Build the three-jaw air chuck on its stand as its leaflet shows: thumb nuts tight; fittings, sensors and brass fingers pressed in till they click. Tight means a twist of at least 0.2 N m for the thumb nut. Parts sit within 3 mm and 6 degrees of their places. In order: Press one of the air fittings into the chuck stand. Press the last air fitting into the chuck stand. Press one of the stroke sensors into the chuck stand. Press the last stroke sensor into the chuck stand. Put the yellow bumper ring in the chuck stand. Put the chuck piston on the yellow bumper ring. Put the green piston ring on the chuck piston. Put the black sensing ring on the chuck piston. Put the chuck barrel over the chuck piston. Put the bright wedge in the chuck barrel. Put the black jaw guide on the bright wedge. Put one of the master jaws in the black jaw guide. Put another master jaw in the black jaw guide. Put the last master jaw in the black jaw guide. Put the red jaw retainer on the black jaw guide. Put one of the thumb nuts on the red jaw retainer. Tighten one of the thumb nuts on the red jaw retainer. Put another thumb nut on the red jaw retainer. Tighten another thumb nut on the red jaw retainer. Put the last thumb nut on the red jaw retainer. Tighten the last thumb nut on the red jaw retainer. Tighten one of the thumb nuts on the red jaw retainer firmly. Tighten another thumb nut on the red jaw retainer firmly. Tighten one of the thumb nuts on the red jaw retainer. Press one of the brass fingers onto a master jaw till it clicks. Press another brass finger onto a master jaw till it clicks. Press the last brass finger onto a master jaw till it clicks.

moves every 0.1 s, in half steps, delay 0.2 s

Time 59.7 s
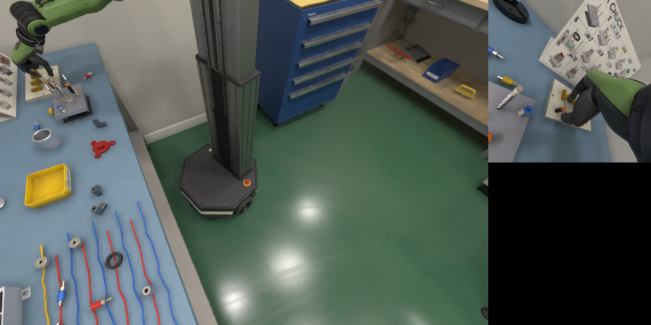C556 R312618433490596527404498472015t515526624i515567625m506544574r490541566e392560479

R491502507
hold
hold
hold
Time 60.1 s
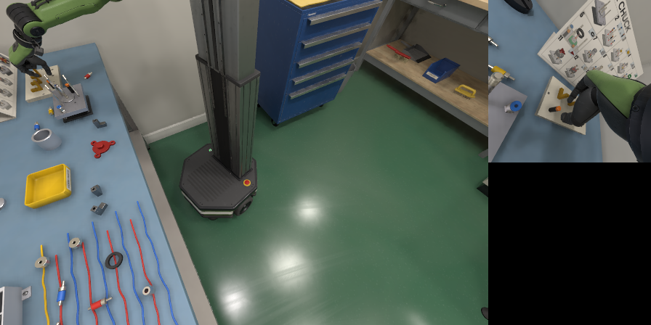C556 R309619435489594532405500468015t515526624i515567625m506544574r490541566e391560478

hold
R500514500500496500500
R498526500500490500500
R500534500500490500500
R500536502500490500500
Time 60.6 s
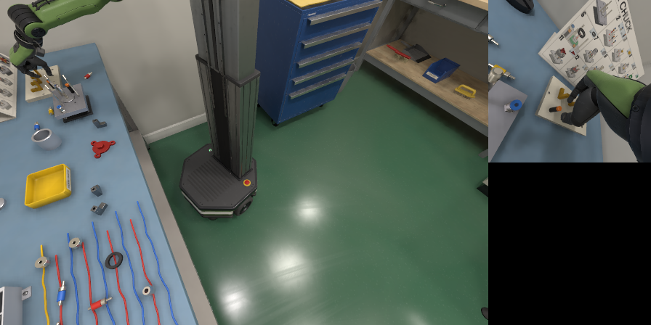C556 R309622435488594532406500465015t515526624i515567625m506544574r490541566e391560477

R500532500500490500500
R500524500500492500500
R500512500
hold
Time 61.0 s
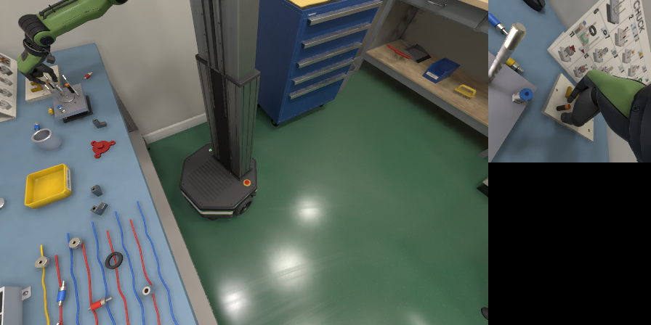C556 R309628436486594531409500459015t515526624i515567625m506544574r490541566e392561476

R500500498
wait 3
Rt500505500i500495500
hold
Ri500495500
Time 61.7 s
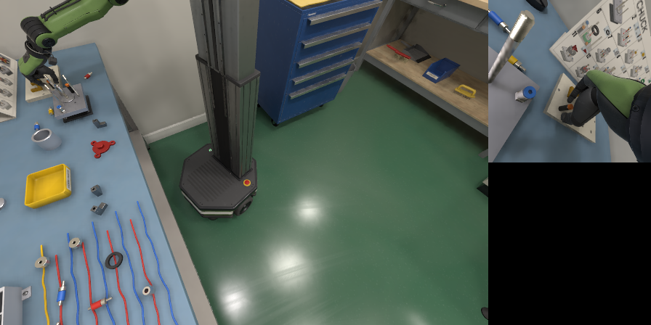C556 R309629435486594531409500459014t516526624i515567625m506544574r490541566e392562475

Rt499504500i500495500
Ri500495500
Rt499503500i500495500
Rt500504500i501495500
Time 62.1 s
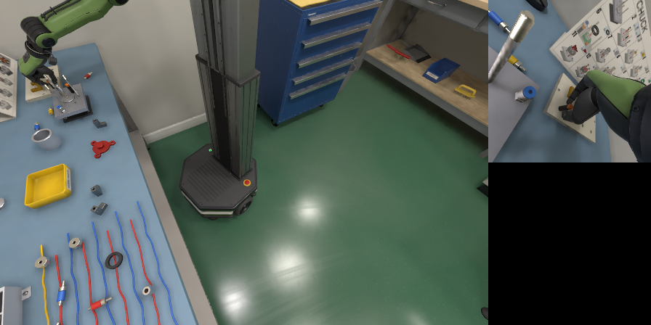C556 R309629436486594531409500459006t515532624i516561626m506544574r490541566e392562475

Rt500504500i500494500
Rt501502500i501496499
Rt501508497i502490496m500500498r500500498
Rt502515494i503485493m500500497r500500497
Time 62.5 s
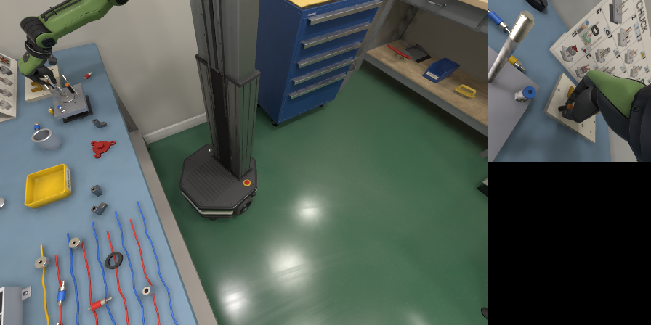C556 R309629435486594531409500459002t515533625i516557627m506544574r490541566e392562475

Rt502517493i503484493m500500497
Rt502518494i503484494m500500497r500500497
Rt501517495m500500497r500500497
Ri502483493m500500497
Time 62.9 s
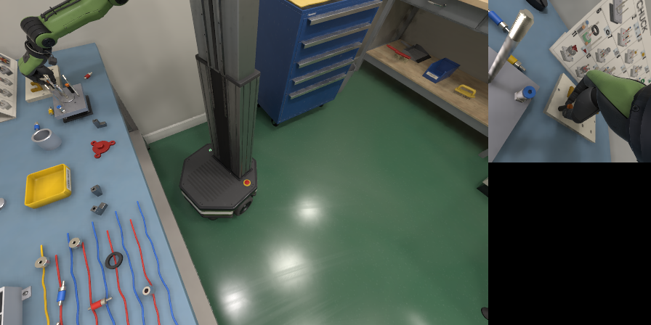C556 R308629436486594531409500459000t515535624i517556625m506544571r490541563e392562475

R502500500t502515495m500500497r500500497
Rt503513496i500485494m500500497
R502488502500504500500t503506498i499492497m500500497r500501497
R500466502500510500500i499492497m500500497
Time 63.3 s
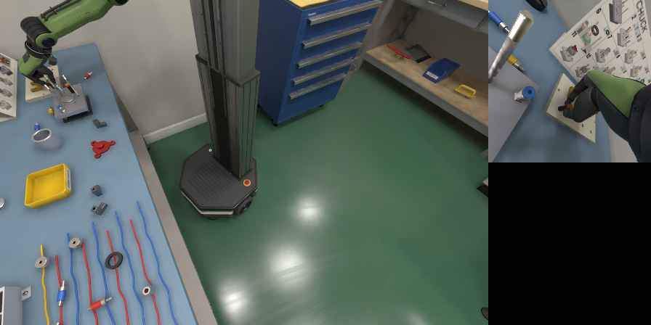C556 R308629436486594531409500459000t514535624i519556626m507544567r490541560e392562475

R489442508501510504500m500501498r500501498
R475428520502506512500i500493498r500501499
R465420529501500518500
R461416530503494521500
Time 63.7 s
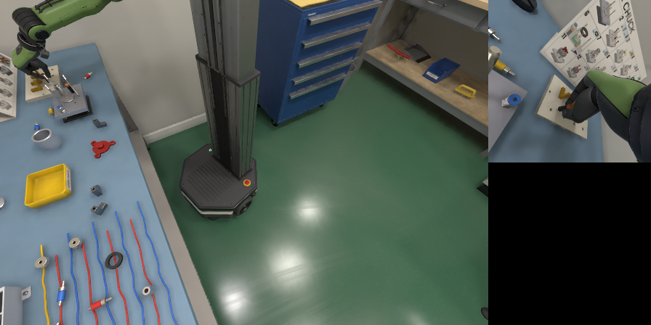C556 R306618438484593532407497464002t515534624i516556625m507544564r490542557e390558480

R462408524503488523500
R465404517503484523500t501509498i501491497m500500499r500501499
R471402502503478523500
R479402489503474521500
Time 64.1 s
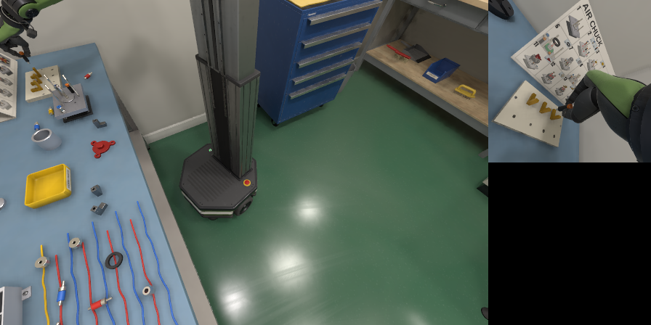C556 R298601443469590532411484458002t516534624i516557626m507545564r490542557e385549490

R492406474503470517500t501509497i502490496
R504414460504468513500t501510497
R516424450503466509500
R529436442503466505500
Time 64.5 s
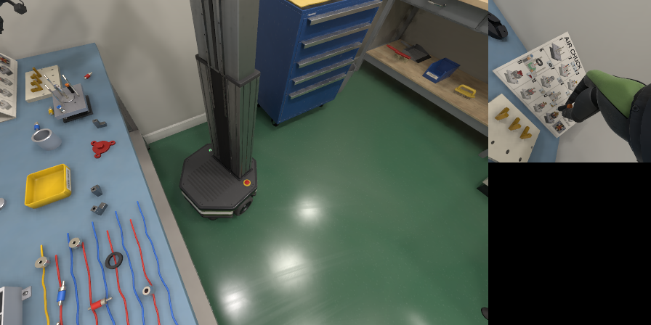C556 R294581439451583526424474441001t516534624i516556626m507545563r490543556e377530501

R540450437504464501500i502489496
R550462437505464497500t501511496
R560472438505466493500t501512496i502488496
R566482439505466491500t501513495i501487495
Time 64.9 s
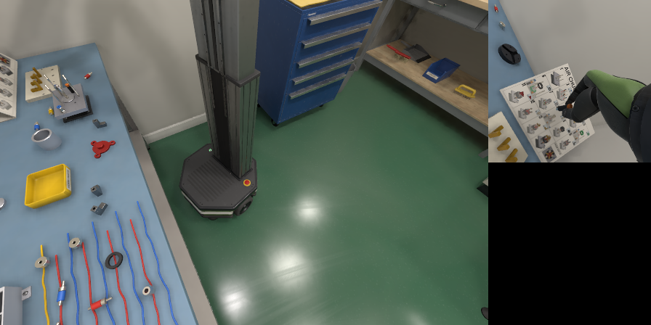C556 R302567425443581513445474421001t516534624i517556625m507545563r490543556e366504502

R574490443506466487500t501514495i501485494
R579496447506468485500t501516494i502483493
R584502452509468483500
R587506459509470481500
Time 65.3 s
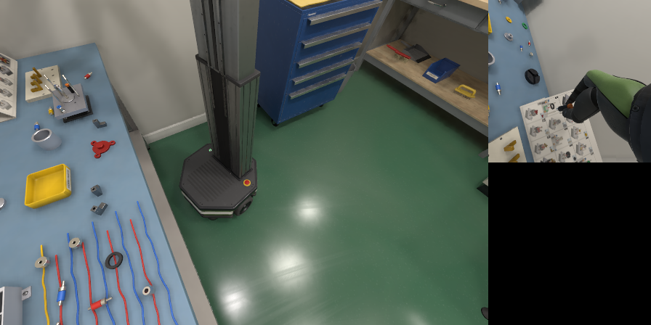C556 R318565412448586503464482409000t515535624i516556625m507545563r490543556e358488495

R586510467509472481500t502516495
R581512476509476481500
R571510483509480483500
R562510489508484485500
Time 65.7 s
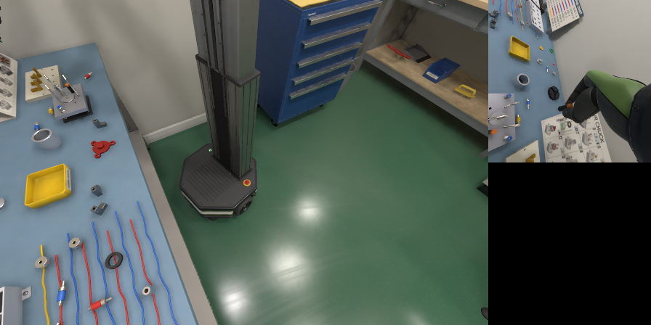C556 R334567406458591500480491403000t515535624i516556625m507545563r490543556e354478487

R552508492508486487500
R543506495506490489500
R529504496503494492500
hold
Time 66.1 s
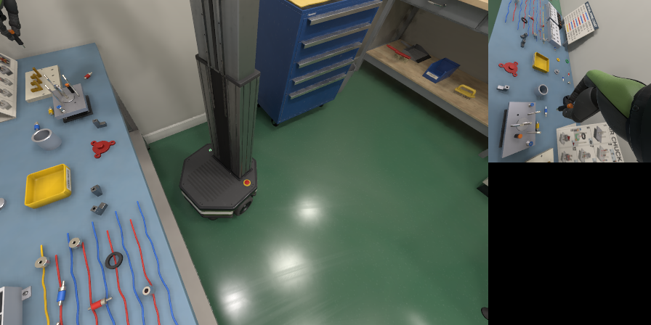C556 R348569403468595502491499400000t515535624i516556625m507545563r490543556e350470477

hold
hold
hold
hold
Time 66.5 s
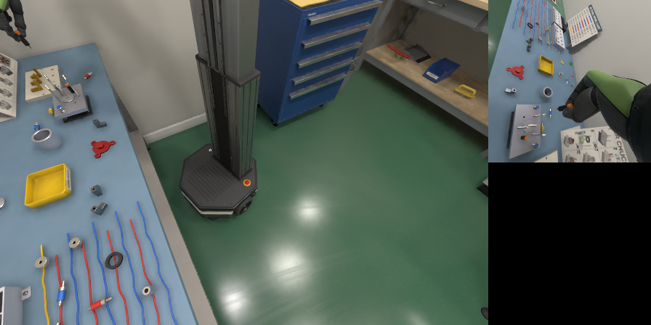C556 R350569403470595502492499400000t515535624i516556625m507545563r490543556e350470476

hold
R500506500
R500516500e500516500
R500528500e500528498
R500540500e500536498
R500550498e500544500
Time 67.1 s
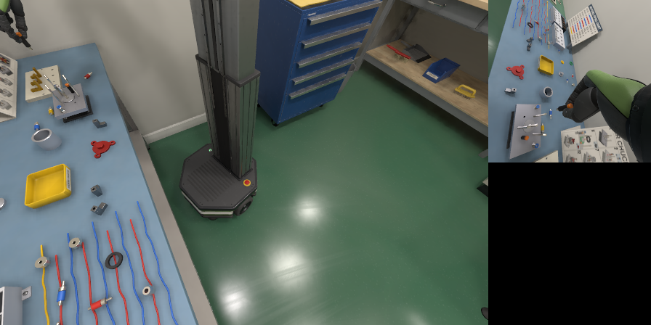C556 R350571403470595502492499400000t515535624i516556625m507545563r490543556e350473476

R500556498e500550502
R500554498e500548502
R503552496500500502500e500546500
R503548496e500544500
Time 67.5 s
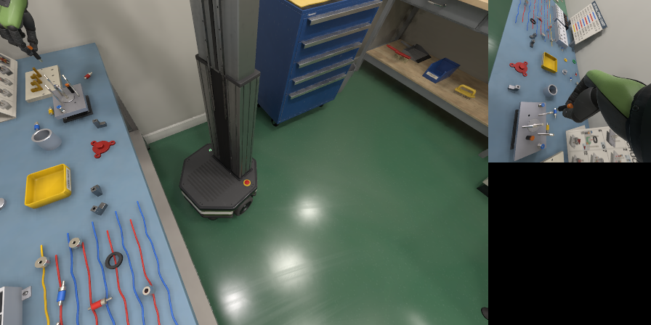C556 R349581404470595502492500400000t515535624i516556625m507545563r490543556e350481476

R503550494e500546500
R501548494e500544500
R501548496e500544498
R501550496e500544500
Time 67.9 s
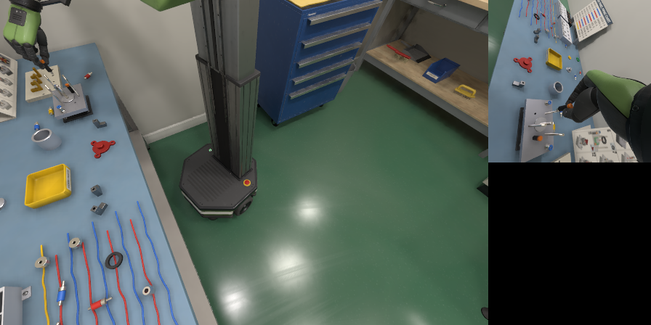C556 R350591404470596502493500400000t515535624i516556625m507545563r490543556e350491477

R503550496e500546500
R501550496e500544500
R501550494e500544500
R501550494e500544500
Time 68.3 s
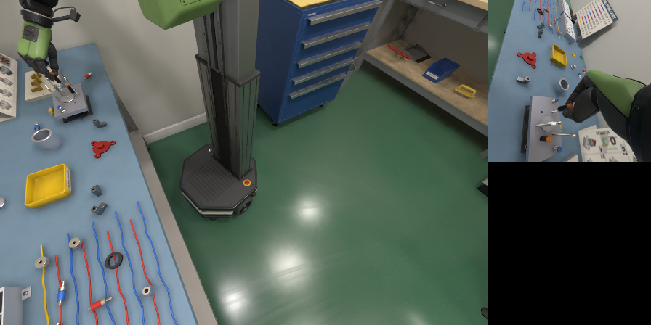C556 R350602404470596502493500400000t515535624i516556625m507545563r490543556e350504477

R501548494e500544500
R501542496e500542498
R503532496e499534496
R503518496e499520496
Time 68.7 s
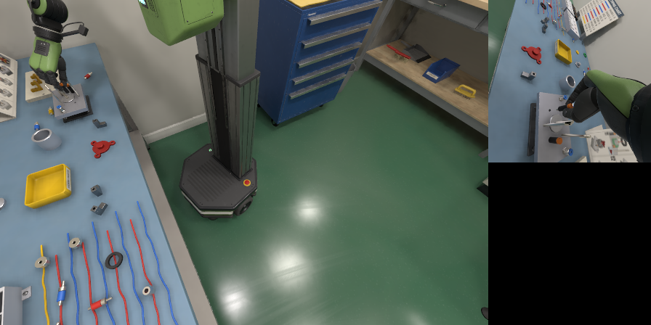C556 R350611404471596502493500400000t515535624i516556625m507545563r490543556e350511476

hold
hold
R500500502
hold
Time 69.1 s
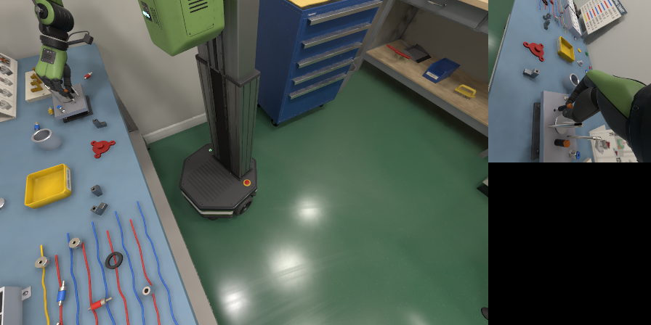C556 R350615403470595502492499400000t515535624i516556625m507545563r490543556e350516476

hold
hold
hold
hold
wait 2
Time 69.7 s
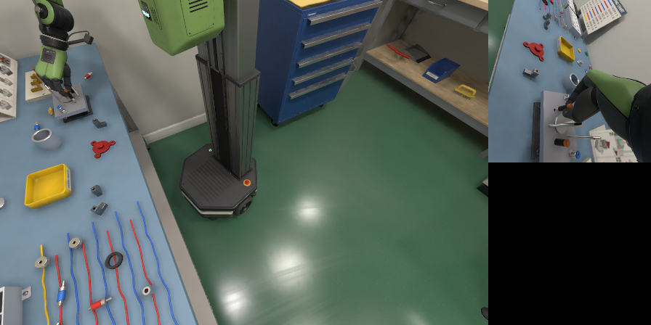C556 R350615403469595502492499400000t515535624i516556625m507545563r490543556e350516476

hold
R500500500498500500500
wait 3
R500500500
R500502500
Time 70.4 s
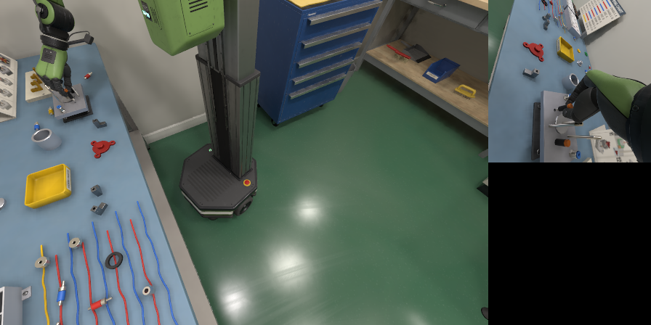C556 R350615403470595501492498400000t515535624i516556625m507545563r490543556e350517477

R500504500
R500506500
R500508500
R500508500
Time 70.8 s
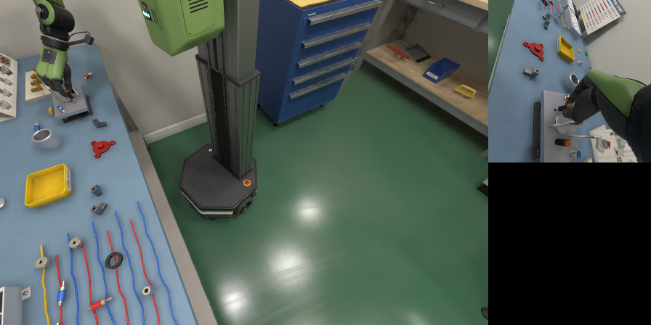C556 R350616403470595501492498400000t515535624i516556625m507545563r490543556e350518477

R500508500
R500508500
R500510500
R500510500
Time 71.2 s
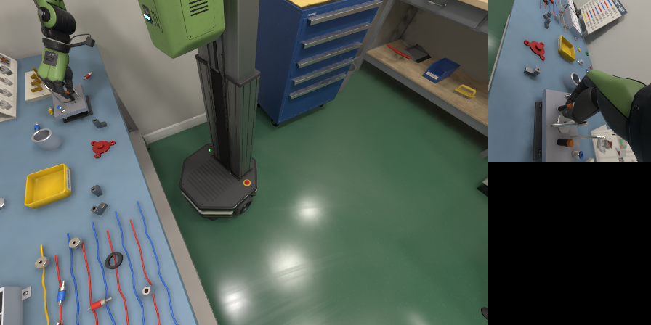C556 R349618403470595501492498400000t515535624i516556625m507545563r490543556e350520477

R500500500
hold
hold
hold
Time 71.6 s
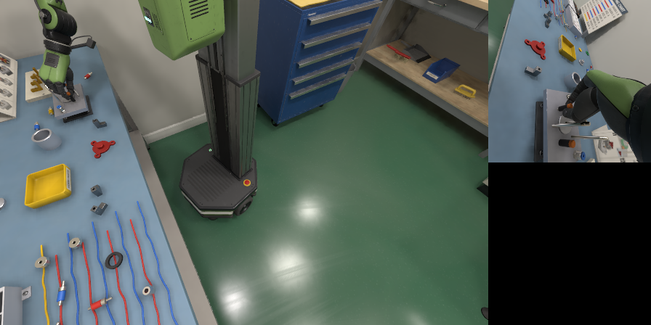C556 R349618403470595501492498400000t515535624i516556625m507545563r490543556e350520477

hold
hold
Rt500510497i502488496
Rt500506498i501492497
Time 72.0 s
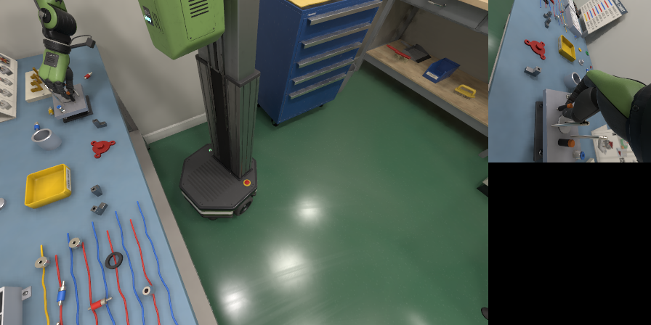C556 R349618403470595501492498400000t515535624i516556625m507545563r490543556e350520477

hold
hold
Ri501493498
R500498500
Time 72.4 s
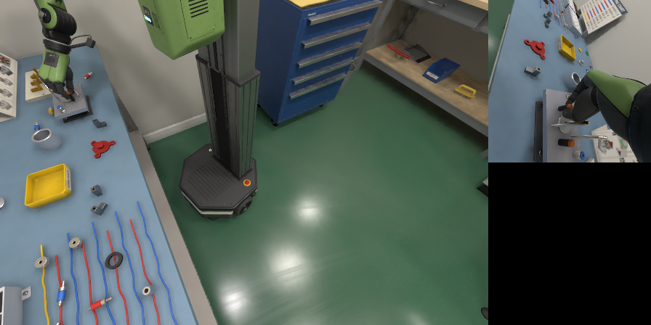C556 R349618403470595501492498400001t515534624i516556625m507545563r490543556e350520477

R500494500
R500492500
hold
hold
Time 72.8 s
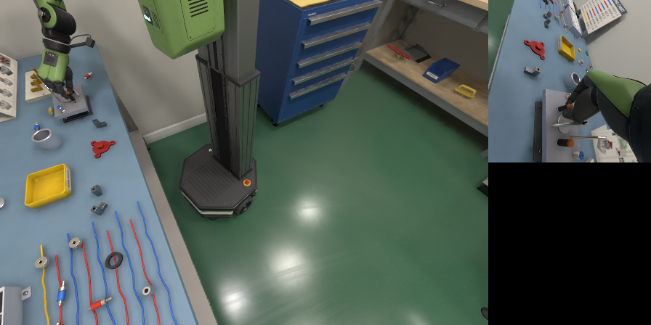C556 R349617403470595501492498400001t515534624i516556626m507545563r490543556e350519477

R500500498502500498500
R499500496504500499500
R499500496504500499500
R499502496504500499500
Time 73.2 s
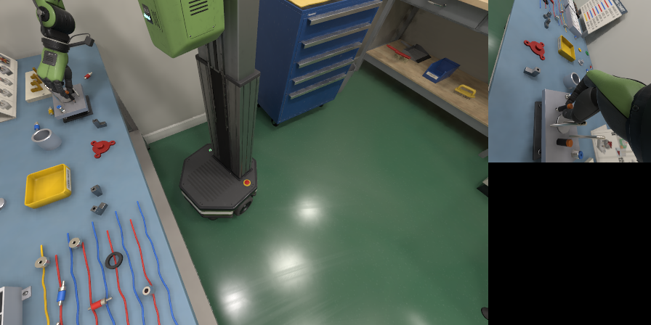C556 R349617403470595502492499400001t515534624i516556626m507545563r490543556e350518476

hold
hold
hold
hold
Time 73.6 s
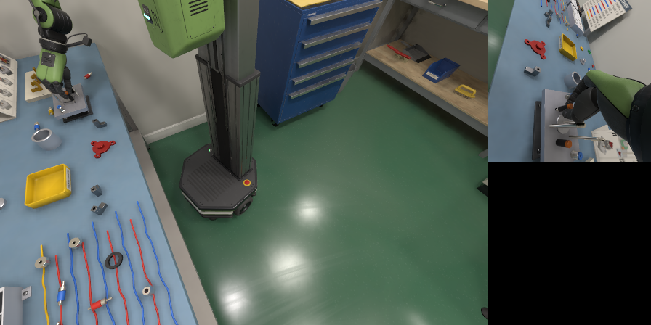C556 R349617403471596504492502400001t515534624i516556626m507545563r490543556e349515471

hold
R500504498
R500506498
R500508500
R500508500t502508498i502491497
R500510500t502509497i502489496
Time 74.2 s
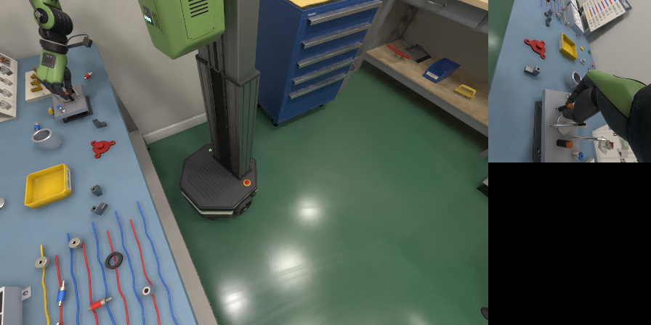C556 R349618403471596504492502400001t514535624i516557626m507545563r490543556e349515471

R500510500t502511497i502488496
R500512502t503512496i502487495
R500512502t502512496i502488495
R500508500t502511496i502489495
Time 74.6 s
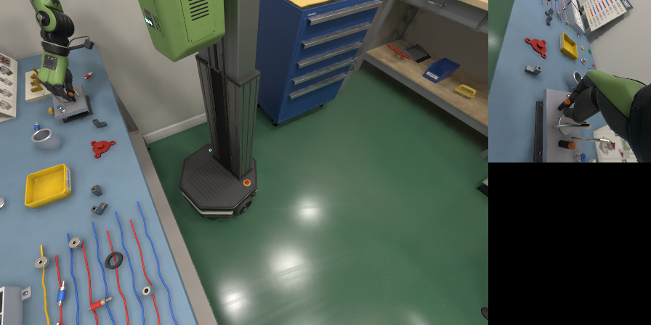C556 R349620403471596504492502400000t515540623i517550624m507545563r490543556e349517471

R500500500i502489495
R500496500
hold
Rt501511496
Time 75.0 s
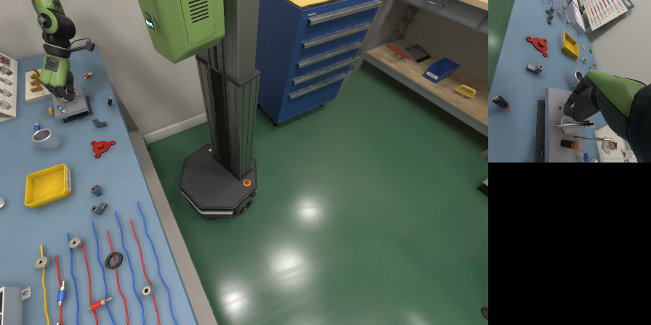C556 R349621403471596504492502400000t515540622i518550624m507545563r490543556e349519471

hold
hold
Rt501504498i500495498m500501498r500501498
Rt500497501i499502501m500501499r500500499
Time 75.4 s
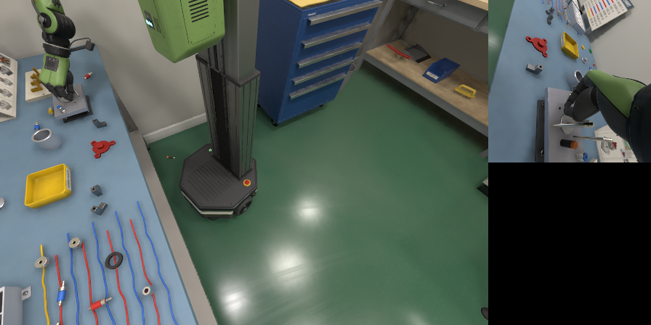C556 R349621403471596504492502400000t515540622i518550624m507545563r490543556e349518472

Ri499503501m500500501r500499501
Rm500499504r500498504
Rt501501499i501499499m500499505r500498504
Rt501508497i501492497r500499503
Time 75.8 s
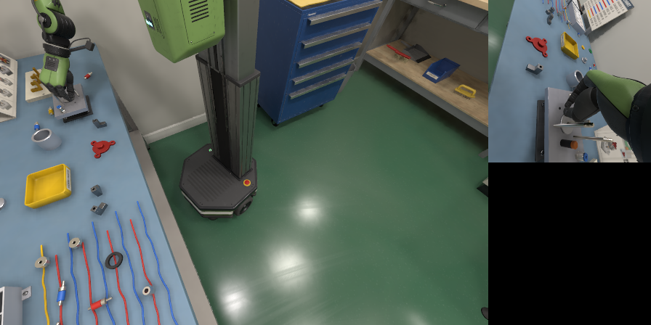C556 R349621403471596504492502400000t515538623i517552625m507545563r490543556e349518472

Rt502513495i502488495m499500500r500501500
Rm500500498r500501498
Rt501504499i501497499m500500497
Rt500497501i499503501m500500497r500501498
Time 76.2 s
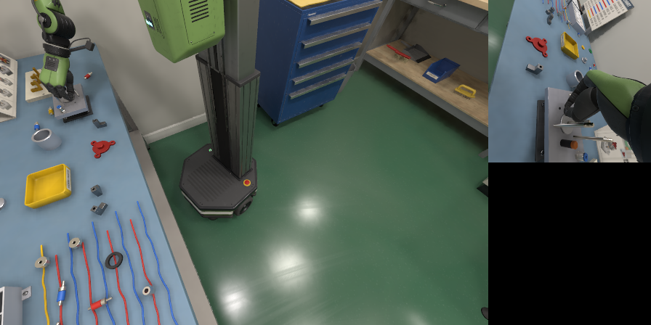C556 R349621403471596504492502400000t515540622i517550624m506544566r490542559e349518472

Rm500500499r500500501
Rm500500502r500499502
Rt501502499i501499499m500499504r500499503
Rt501509497i502492497m500500503
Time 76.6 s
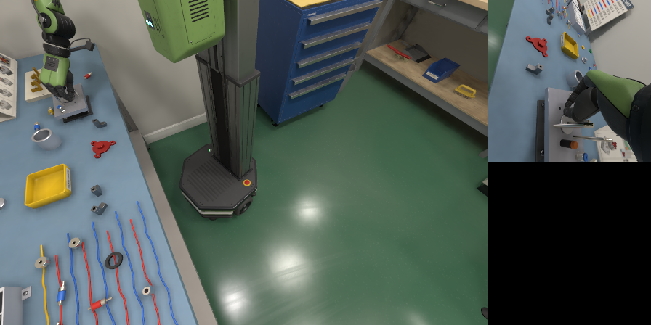C556 R349621403471596504492502400000t515538623i517552624m506545563r490543557e349518472

Rt502513495i503488495m500500499r500500499
Rr500501498
Rt501504499i500497499m500500497r500501497
Rt499497501i497504501m500501497
